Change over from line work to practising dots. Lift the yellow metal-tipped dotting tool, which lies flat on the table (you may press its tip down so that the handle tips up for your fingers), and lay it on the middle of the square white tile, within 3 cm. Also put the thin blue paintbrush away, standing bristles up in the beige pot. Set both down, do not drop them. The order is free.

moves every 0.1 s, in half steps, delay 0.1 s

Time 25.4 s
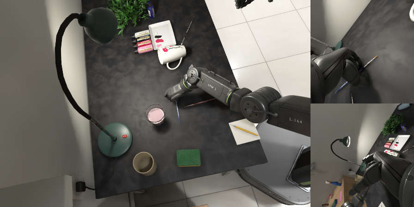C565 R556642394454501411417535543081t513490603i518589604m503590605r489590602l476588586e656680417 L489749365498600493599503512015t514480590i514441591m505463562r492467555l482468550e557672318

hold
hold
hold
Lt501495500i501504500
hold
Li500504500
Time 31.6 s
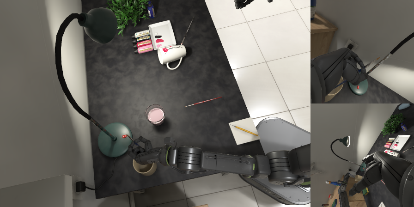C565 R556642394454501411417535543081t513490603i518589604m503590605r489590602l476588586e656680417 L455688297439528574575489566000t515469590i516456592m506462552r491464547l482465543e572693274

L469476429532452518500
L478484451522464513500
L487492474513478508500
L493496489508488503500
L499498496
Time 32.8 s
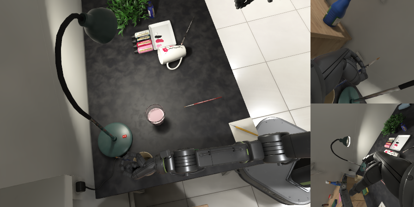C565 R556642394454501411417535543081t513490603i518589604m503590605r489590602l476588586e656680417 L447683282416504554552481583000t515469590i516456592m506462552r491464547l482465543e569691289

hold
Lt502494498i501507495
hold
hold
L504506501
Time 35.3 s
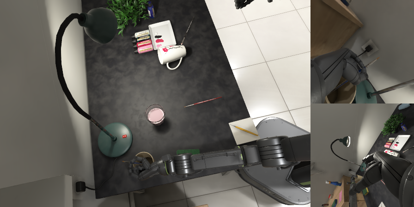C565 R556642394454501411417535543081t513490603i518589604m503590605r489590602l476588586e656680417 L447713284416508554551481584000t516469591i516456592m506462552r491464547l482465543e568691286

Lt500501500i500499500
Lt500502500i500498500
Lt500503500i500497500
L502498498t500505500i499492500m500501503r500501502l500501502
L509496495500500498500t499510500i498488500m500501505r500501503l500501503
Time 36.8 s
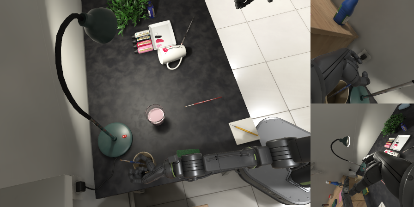C565 R556642394454501411417535543081t513490603i518589604m503590605r489590602l476588586e656680417 L454690280416510554551480584015t514480591i514441592m505464562r491465554l482468550e576695286

L502412498
L502446498
hold
hold
hold
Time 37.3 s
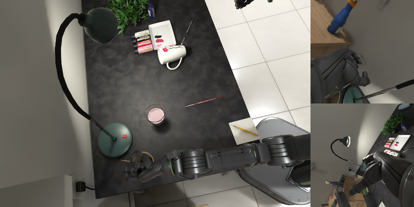C565 R556642394454501411417535543081t513490603i518589604m503590605r489590602l476588586e656680417 L454677279416509554551481584015t514480591i514441592m505464562r491466555l482468550e572693287

hold
hold
hold
hold
hold
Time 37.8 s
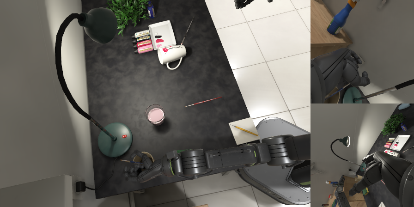C565 R556642394454501411417535543081t513490603i518589604m503590605r489590602l476588586e656680417 L454676279416509554551481584015t514480591i514441592m505464562r491466555l482468550e572693287

hold
hold
hold
hold
hold
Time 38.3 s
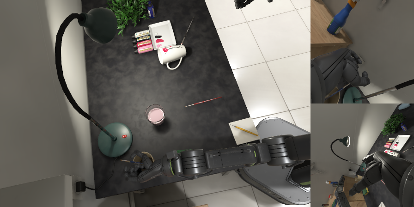C565 R556642394454501411417535543081t513490603i518589604m503590605r489590602l476588586e656680417 L454676279416509554551481584015t514480591i514441592m505464562r491466555l482468550e572693287

done
